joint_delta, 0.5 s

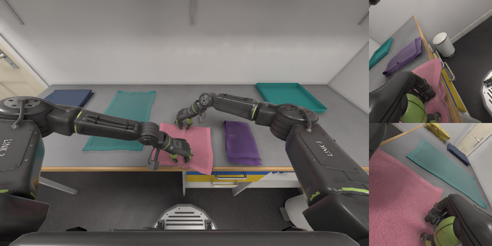R joints 78 21 -95 71 106 -46 -40, 534 4 820, 0 1 -100, 17 99 1, 23, tips 15 25 125, 21 61 126, 4 64 126, -13 63 122, -28 66 110. L joints 89 35 -116 119 75 -30 2, 342 13 820, 1 -1 -100, -8 100 -1, 30, tips 14 -21 125, 21 -66 126, 4 -65 126, -12 -63 122, -27 -67 109. Torso joints 385. Base. Head 0 49. Camera 100 0 1351, 66 0 -75, 0 -100 0

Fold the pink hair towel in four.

R497499499497500500498479t500503499i500489500m500490500r500489500l500488500 L497500497497499501497477t500499500i500514500m500510500r500511500l500510500 B500500500 E500500
